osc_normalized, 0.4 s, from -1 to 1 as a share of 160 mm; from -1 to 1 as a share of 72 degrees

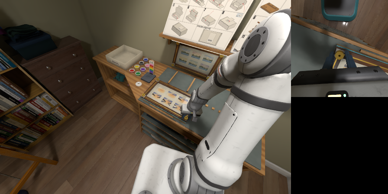R 393 14 886, 1 0 -100, -14 99 0, 31. Base. Camera -4 173 1526, 59 19 -78, 30 -95 0

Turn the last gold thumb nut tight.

[0.004, 0.000, 0.001, -0.006, 0.000, 0.705, 0.43, 0.000, 0.000, 0.000]
